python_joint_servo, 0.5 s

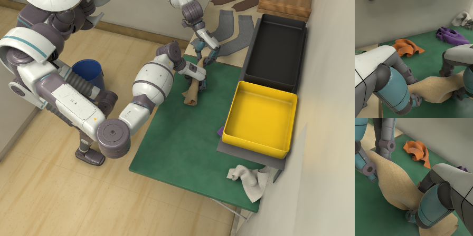R joints 116 25 -86 114 44 -85 87, 704 107 821, 1 9 -100, 100 6 2, 7, tips 22 38 153, 29 65 154, 6 65 154. L joints 125 70 -93 120 71 -45 62, 716 214 866, -2 -43 -90, -100 6 -1, 0, tips 20 -33 152, 30 -53 151, 7 -52 150. Torso joints 284. Base. Camera 931 -805 1918, -19 53 -83, 95 32 -1
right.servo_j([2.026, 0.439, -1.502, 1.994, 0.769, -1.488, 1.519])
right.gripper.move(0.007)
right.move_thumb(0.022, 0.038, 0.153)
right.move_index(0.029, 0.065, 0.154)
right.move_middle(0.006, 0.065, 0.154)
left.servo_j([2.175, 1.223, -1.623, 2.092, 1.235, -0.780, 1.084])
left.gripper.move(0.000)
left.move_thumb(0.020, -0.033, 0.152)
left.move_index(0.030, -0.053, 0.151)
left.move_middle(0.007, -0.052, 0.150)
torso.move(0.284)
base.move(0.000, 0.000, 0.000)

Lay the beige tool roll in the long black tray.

right.servo_j([2.026, 0.440, -1.501, 1.989, 0.770, -1.483, 1.514])
right.gripper.move(0.000)
right.move_thumb(0.023, 0.056, 0.148)
right.move_index(0.029, 0.055, 0.150)
right.move_middle(0.006, 0.060, 0.152)
left.servo_j([2.175, 1.223, -1.624, 2.092, 1.236, -0.780, 1.083])
left.move_thumb(0.023, -0.051, 0.147)
left.move_index(0.028, -0.041, 0.145)
